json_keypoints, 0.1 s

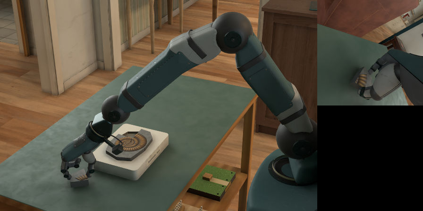R 611 211 24, 11 -16 -98, 82 57 0, 23, tips 16 20 124, 15 72 126, 6 44 72. Base. Camera -98 1212 882, 37 -80 -47, -91 -41 -2
{"arm": {"points": [597.4, 229.5, 142.0, 593.2, 198.4, 24.2, 628.8, 223.1, 24.3], "thumb": [15.5, 19.5, 124.3], "index": [15.2, 72.1, 125.5], "middle": [6.4, 43.7, 71.8]}, "base": [0.0, 0.0, 0.000]}

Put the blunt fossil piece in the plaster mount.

{"arm": {"points": [602.3, 225.1, 142.7, 599.5, 203.3, 23.9, 624.0, 218.0, 24.0], "thumb": [15.5, 31.5, 122.3], "index": [16.2, 61.1, 123.5], "middle": [6.3, 43.7, 68.8]}, "base": [0.1, 0.0, 0.000]}
